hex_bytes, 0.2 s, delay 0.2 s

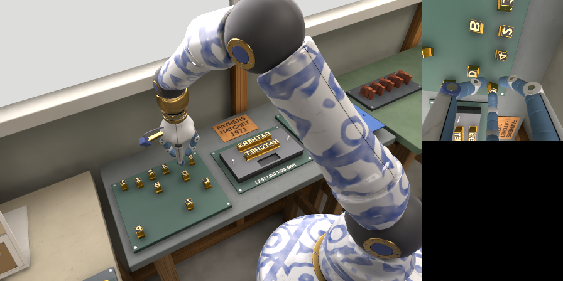R -123 609 576, -4 100 6, -9 -7 99, 25, tips 0 -21 147, 18 10 147, -18 10 146. Base. Camera 665, -4 69 72, 100 6 0

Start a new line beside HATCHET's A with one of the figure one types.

9C66AC7FB7F179EBF7D2C800800800800800800800800800800800800
